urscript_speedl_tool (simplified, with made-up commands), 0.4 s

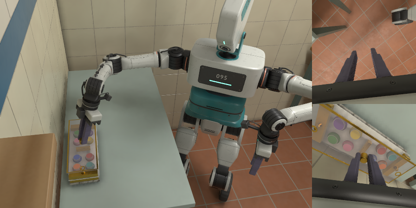R -267 911 835, -25 95 -18, 59 0 -81, 21. L 429 901 705, 0 100 0, 35 0 94, 38. Base. Camera 1014, 3 64 76, 100 -5 0

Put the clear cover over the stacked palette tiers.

right: speedl(in_tool([0.008, 0.001, 0.026, 0.00, 0.03, 0.02]), a=5)
right: rq_move(255)
left: speedl(in_tool([0.000, 0.000, 0.000, 0.00, 0.00, 0.00]), a=5)
left: rq_move(179)
set_base([0.000, 0.000, 0.000])
